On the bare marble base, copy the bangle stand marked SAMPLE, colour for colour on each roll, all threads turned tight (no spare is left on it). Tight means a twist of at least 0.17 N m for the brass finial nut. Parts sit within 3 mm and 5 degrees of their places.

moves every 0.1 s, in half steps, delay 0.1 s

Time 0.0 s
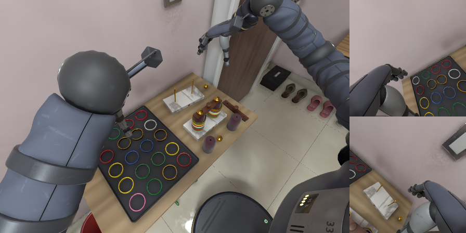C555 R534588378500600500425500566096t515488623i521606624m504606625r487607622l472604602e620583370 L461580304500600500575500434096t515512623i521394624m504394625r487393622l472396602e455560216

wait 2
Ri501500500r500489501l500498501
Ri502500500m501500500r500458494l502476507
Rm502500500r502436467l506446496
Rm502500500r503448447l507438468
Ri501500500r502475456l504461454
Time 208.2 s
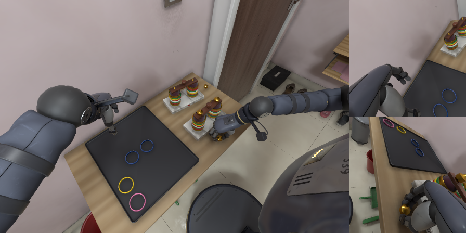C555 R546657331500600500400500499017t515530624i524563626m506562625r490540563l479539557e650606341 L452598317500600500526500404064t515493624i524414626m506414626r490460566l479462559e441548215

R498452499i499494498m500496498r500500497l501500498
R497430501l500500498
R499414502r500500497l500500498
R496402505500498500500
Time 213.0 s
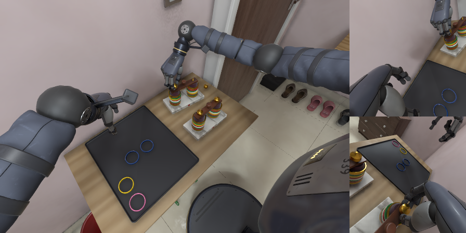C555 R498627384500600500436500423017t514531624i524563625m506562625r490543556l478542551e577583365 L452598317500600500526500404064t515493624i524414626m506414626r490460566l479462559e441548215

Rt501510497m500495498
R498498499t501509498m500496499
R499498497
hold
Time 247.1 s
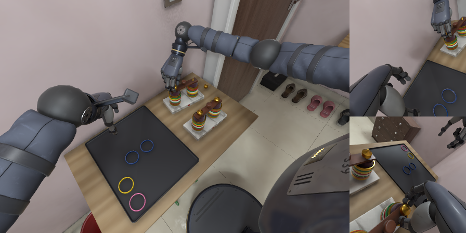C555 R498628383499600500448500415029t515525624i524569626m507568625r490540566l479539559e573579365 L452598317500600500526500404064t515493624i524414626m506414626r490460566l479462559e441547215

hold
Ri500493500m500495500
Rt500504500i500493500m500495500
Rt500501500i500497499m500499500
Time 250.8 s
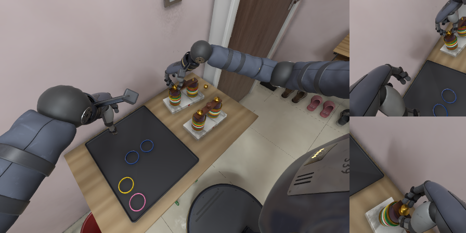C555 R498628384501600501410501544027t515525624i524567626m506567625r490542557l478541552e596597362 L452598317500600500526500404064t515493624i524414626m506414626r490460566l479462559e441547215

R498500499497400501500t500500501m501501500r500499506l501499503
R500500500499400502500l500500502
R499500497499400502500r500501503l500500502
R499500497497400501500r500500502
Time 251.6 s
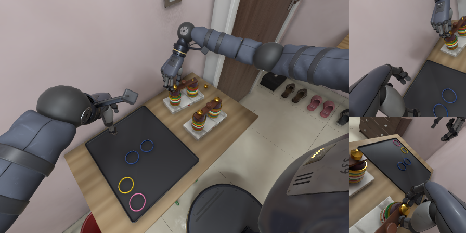C555 R497628384500600500441500419028t515526625i524568626m507568625r490540565l478539558e578582366 L452598317500600500526500404064t515493624i524414626m506414626r490460566l479462559e441547215

R502498501500490500500
hold
R500500500l501499500
Rt500506500i500494500m500495500
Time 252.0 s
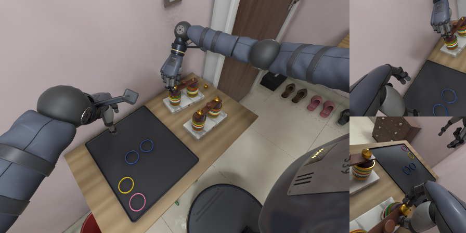C555 R498628384500600500448500414028t515526625i524568626m507568625r490540566l478540559e573579365 L452598317500600500526500404064t515493624i524414626m506414626r490460566l479462559e441547215

hold
Rt500506499i500493499m500495500
Rt500501499i499493499m500495500
Ri499498499m500495500
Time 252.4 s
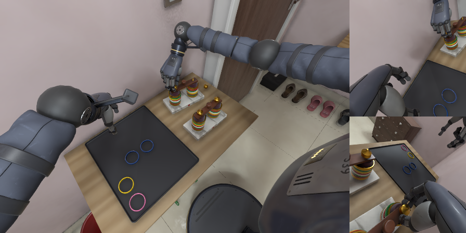C555 R498628383500600500448500414020t515529625i524564626m507564625r490540566l479539559e573579365 L452598317500600500526500404064t515493624i524414626m506414626r490460566l479462559e441547215

Rt500504499i499498499m500499499
Rt501511498i499496499m500499499r500500498l500501499
Rt501514497i499494499m499497498r500500497l501500497
R502498501500508500500t501512497
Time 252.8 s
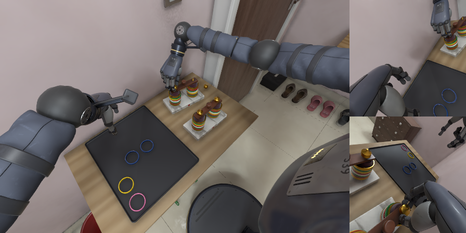C555 R498628384500600500448500414018t515530624i524563626m507563625r490540565l479539559e573579365 L452598317500600500526500404064t515493624i524414626m506414626r490460566l479462559e441547215

R500498500500530500500i499493498r500500497l501500497
R500500500500556500500r500500497
R500500500502578501500l500500498
R500500500502592501500r500500497l500500498
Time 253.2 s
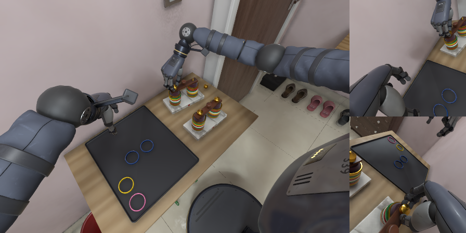C555 R498628384501600500425501434017t514531624i524563626m506562625r490540562l479539555e580583366 L452598317500600500526500404064t515493624i524414626m506414626r490460566l479462559e441547215

R501500498499596502500e578530505
R501500498499594502500t503512496i498492497m500496498r500501497l500501498
R498500499499594502500t503514496m500495498l500501498
R498500499499596502500i498492497r500501498
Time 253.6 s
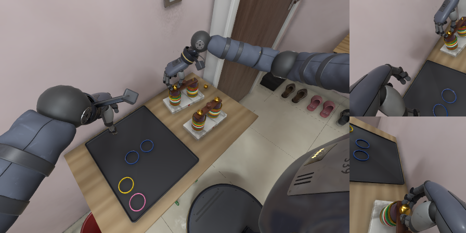C555 R498628384501600501400501499016t514531624i524563625m506562625r490541559l479540553e597590367 L452598317500600500526500404064t515493624i524414626m506414626r490460566l479462559e441547215

R498500499500596500500t503515496i499492498r499501498l500501499
R498500499500598500500l500501499
R498500499500600500500
R498500499500598500500r500502499l500501499
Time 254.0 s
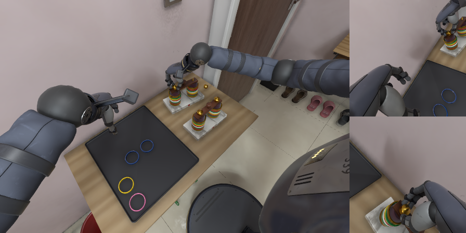C555 R498629383500600500425500566016t514531624i524562625m506561625r490542557l478541551e597596363 L452598317500600500526500404064t515493624i524414626m506414626r490460566l479462559e441547215

R497498501501584498500
R497498501501564498500
R498498499501536498500
hold
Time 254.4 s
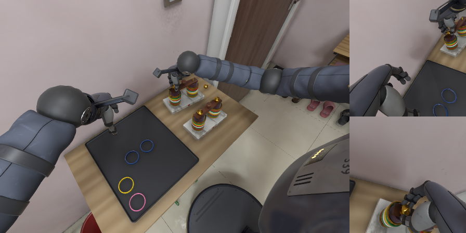C555 R498628383499600501468499595016t513530624i524561625m506561625r490543556l478542551e585600357 L452598317500600500526500404064t515493624i524414626m506414626r490460566l479462559e441547215

hold
Rt504512497i499495498m500497498
R497498501499496497500t501504499i500498499m500499499
R497498501499476497500t500499500i500501500m500501500
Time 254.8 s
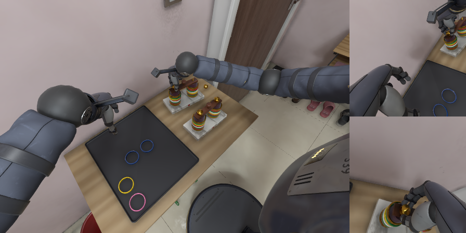C555 R498628383500600501473499596016t513530624i524562625m506561625r490543556l478542551e584600356 L452598317500600500526500404064t515493624i524414626m506414626r490460566l479462559e441547215

R499498502498450499500t500498500i500502500m500502500
R500498500498426499500t500498500i500504500m500503500
R502498501498410499500t500497500i500505500m500504500
R502498501498402499500t501497499i500505500m500505500r500498503l500498504
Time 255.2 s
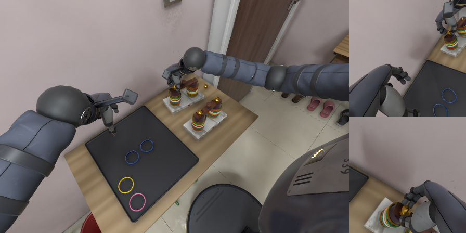C555 R497628383500600500435500576023t513527625i524565625m506564625r490543556l478542551e590599360 L452598317500600500526500404064t515493624i524414626m506414626r490460566l479462559e441547215

R502500501498400499500t502498500l500499503
R502500501500402500500t502500500r500498507l501498506
R502500501500404500500r500500504l501499503
R500500500497404501500i499500500r500499503l500500502
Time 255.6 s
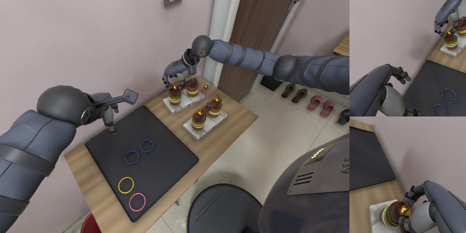C555 R498628383501600501401501513029t514525624i524569625m506568625r490541561l478540555e598593366 L452598317500600500526500404064t515493624i524414626m506414626r490460566l479462559e441547215

R500500500497404501500m501500501r500500502l500500502
R500500500498404499500r500500502
R500500500498404499500r500500502
R498500499498414499500r500500502l501500502
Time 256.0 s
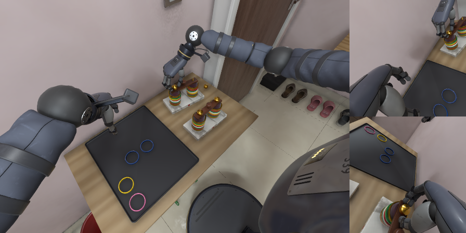C555 R498628384501600501417501444029t515525624i523569625m507569626r490541564l478539558e589587368 L452598317500600500526500404064t515493624i524414626m506414626r490460566l479462559e441547215

R498500499500432500500
R500500500500458500500
R503498499
hold
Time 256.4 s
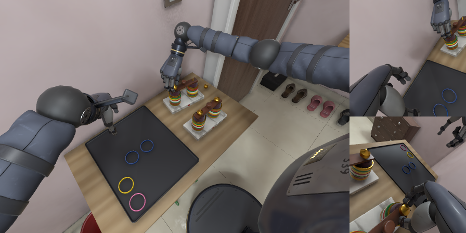C555 R497628383500600500448500415029t515525624i523569625m507569626r490541566l479539559e573579365 L452598317500600500526500404064t515493624i524414626m506414626r490460566l479462559e441547215

R502500501
Rt500503500i500498500m500497500
Rt500505500i500495500m500494500
Rt500505500
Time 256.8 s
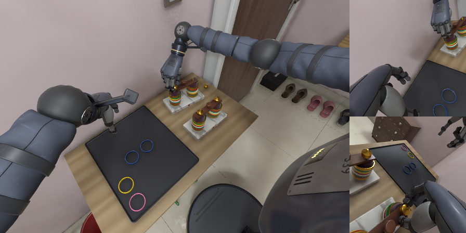C555 R498628384500600500448500415026t515526624i523568625m507567626r490541566l479539559e573578365 L452598317500600500526500404064t515493624i524414626m506414626r490460566l479462559e441547215

Rt500505500i500495500m500494500
Rt500499500i500495500m500494500
Rt500499500i500497500m500499499
Rt501507498i500498499m499497498
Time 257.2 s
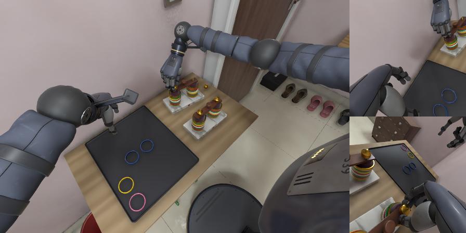C555 R498628383500600500448500415020t515528625i524563626m507563627r490541566l479539559e573578365 L452598317500600500526500404064t515493624i524414626m506414626r490460566l479462559e441547215

Rt501514496i499497498m499495497r500500498l500500498
Rt502518495i499495498m499493497r500500497
R500500500500520500500t502516496i499494498l501500497
R500500500500546500500t502514496r500500497
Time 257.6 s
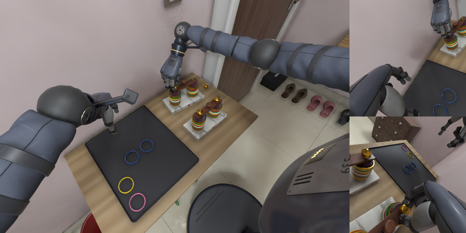C555 R498628384501600500446500416017t515530624i523563625m506562625r490541563l479540558e573578365 L452598317500600500526500404064t515493624i524414626m506414626r490460566l479462559e441547215

R500500500500570500500r500500497l501500498
R500500500502588501500l500500498e590540513
R500500500501596503500t501514496r500500497l500500498
R501500498499596502500
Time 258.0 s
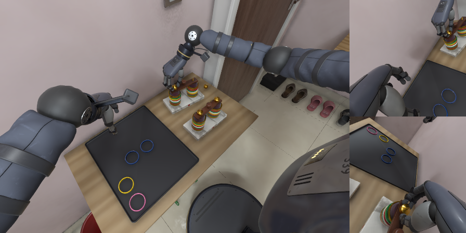C555 R498628384501600501409501458017t515531624i524563625m506562625r490541561l479540555e588586368 L452598317500600500526500404064t515493624i524414626m506414626r490460566l479462559e441548215

R499500497499594502500i499493498r500501497l500501498e541538485
R498500499499596502500
R498500499500600500500
R498500499500600500500r499501498l500501498e476534470
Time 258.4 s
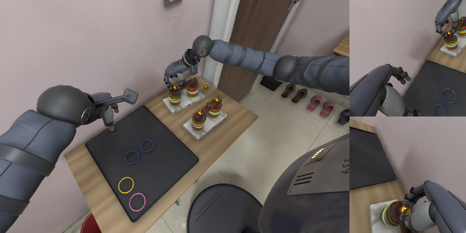C555 R498629384500600500404500528017t514531624i524563625m506562625r490541558l479541553e599594365 L452598317500600500526500404064t515493624i524414626m506414626r490460566l479462559e441547215

R497500501500600500500
R497500501500600500500
R497500501501588498500
R497500501501572498500
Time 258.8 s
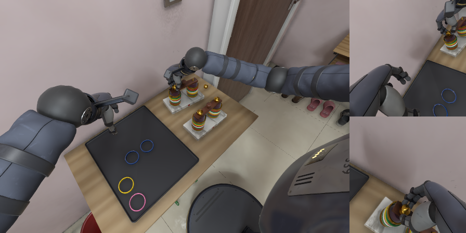C555 R498629383499600500448500586017t514530624i524562625m506561625r490542556l478541551e591600358 L452598317500600500526500404064t515493624i524414626m506414626r490460566l479462559e441547215

R499500502501546498500
hold
R499500502
hold
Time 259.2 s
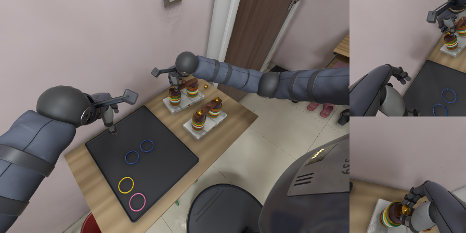C555 R498629383499600501473499596017t513530624i524562625m506561625r490542556l478541551e583602354 L452598317500600500526500404064t515493624i524414626m506414626r490460566l479462559e441547215

Rt503513496i499495498m500495498r500501500
Rt501506498i499498499m500498499
Rt500499500i500501500m500501500r500499500
R499498502498482499500t500499500i500502500m500502500r500499500
R500498500498458499500t500498500i500503500m500503500e534492523
R502500501499432497500t500497500i500504500m500504500
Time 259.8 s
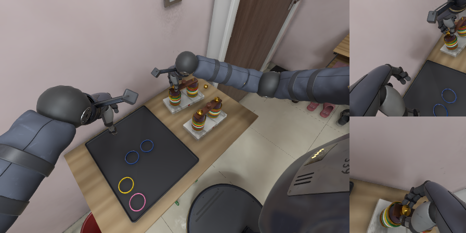C555 R497628383500600500468500595020t513527624i524563625m506563625r490542556l478541551e584602355 L452598317500600500526500404064t515493624i524414626m506414626r490460566l479462559e441547215

R502498501501412498500
R502498501500404500500
R503500499498402499500t501500500m500502500r500499502l500499502
R501500498498400499500i500501501r500499506l501498505
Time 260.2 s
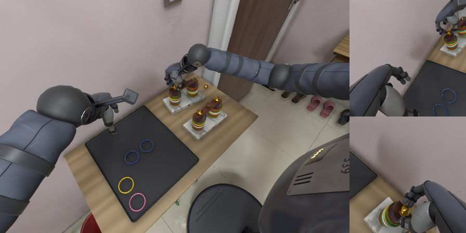C555 R498628384501600501420500560027t513525624i524567625m506566625r490542556l478541551e595598362 L452598317500600500526500404064t515493624i524414626m506414626r490460566l479462559e441547215

R500500500497400501500r500499505l500499504
R499500502497400501500t501500500
R500500500497400501500r500500502l500500502
R500500500498400499500r500500502
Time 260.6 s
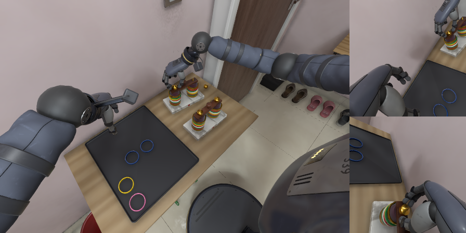C555 R498628384501600501401501489028t514525624i524568626m506568625r490540561l478540555e596591367 L452598317500600500526500404064t515493624i524414626m506414626r490460566l479462559e441547215

R500500500498402499500r500500502
R499500497499412502500r500500502l500500502
R499500497499430502500r500500502
R501500498500456500500r500500502
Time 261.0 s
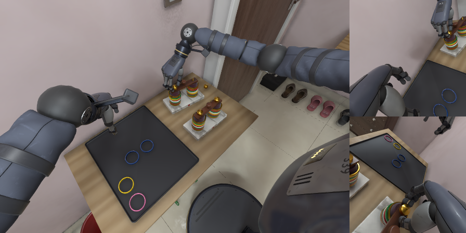C555 R498628384500600500432500426028t515525624i524568626m506568625r490540564l478540557e580583366 L452598317500600500526500404064t515493624i524414626m506414626r490460566l479462559e441547215

R502500501501482498500r500500502l501500501
R502500501
R500498500500500500500
Rt500502500i500497500m501498500
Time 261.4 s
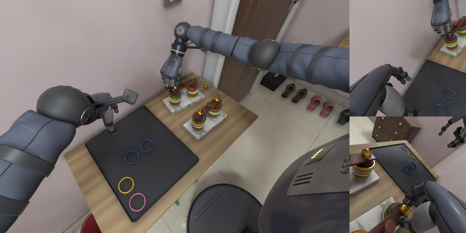C555 R498628383500600500448500414028t515525624i524568626m506568625r490540566l478540559e573579365 L452598317500600500526500404064t515493624i524414626m506414626r490460566l479462559e441547215

Rt500505500i500494500m501495500
R500500500i500494500
Rt500505500i500493500m500495500
Rt500499500i500498500m500495500
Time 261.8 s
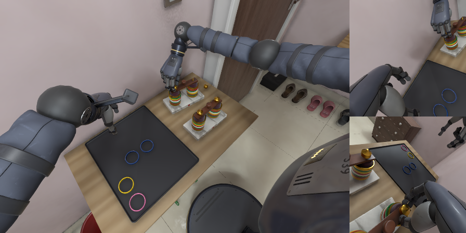C555 R498628383500600500448500414021t515528624i524563626m507564625r490540566l479540559e573579365 L452598317500600500526500404064t515493624i524414626m506414626r490460566l479462559e441547215

Rt501502499i500497499m500499499
Rt501508498i499495498m499497498r500500499
Rt501514496i499493497m499495497r500500497l500500497
Rt501516496i498492498m499494498
R500500500500518500500i498492497m500494498r500500497
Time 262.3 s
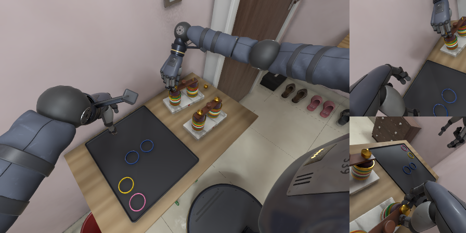C555 R498628383500600500448500415018t515529624i524562626m506562625r490540565l479540558e573579365 L452598317500600500526500404064t515493624i524414626m506414626r490460566l479462559e441547215

R500500500500544500500t502514496r500500497l501501498
R500500500500568500500i499491497l501501498
R500500500500586500500r500500497l501501498
R500500500502594501500i499492498r500500497l500500498
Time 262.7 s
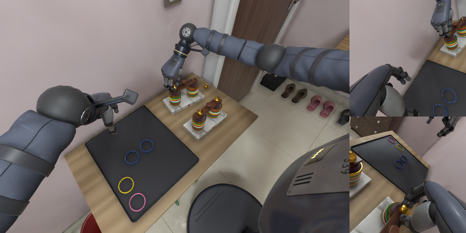C555 R498628383501600500425501434017t515530624i524561625m506562625r490540561l479540555e582585366 L452598317500600500526500404064t515493624i524414626m506414626r490460566l479462559e441547215

R500500500499596502500
R500500500499594502500r500501497l500500498
R500500500500594500500
R500500500500596500500
